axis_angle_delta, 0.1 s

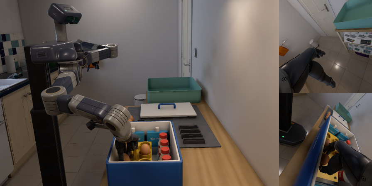R 292 -602 123, -1 -1 -100, 33 94 -1, 48, tips 14 14 125, 24 78 126, 6 77 125, -10 41 58, -22 40 52. L 162 627 273, 0 0 -100, -71 -71 0, 96, tips 15 12 123, 21 -106 124, 4 -106 125, -13 -107 122, -28 -104 102. Base. Camera 236 -1447 612, 14 95 -27, 99 -16 -4

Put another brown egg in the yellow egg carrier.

right position: 0.0 0.0 0.0; gripper: 4.8; thumb: 0.1 0.1 0.0; index: 0.0 0.2 0.0; middle: 0.0 0.1 0.0; ring: 0.0 -0.1 0.5; little: 0.0 -0.1 0.4
left position: 0.0 0.0 0.0
base: 0.0 0.0 0.0
